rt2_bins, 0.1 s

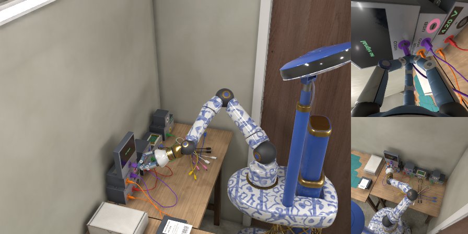R 651 154 1031, 89 29 -34, -44 39 -81, 0, tips 0 -7 145, 6 2 148, -5 2 148. Base. Camera 140 1453 2189, 20 -82 -54, -98 -21 -4

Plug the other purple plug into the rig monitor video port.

0 128 128 128 110 132 128 255 128 129 127 126 127 127 129 127 127 128 128 128
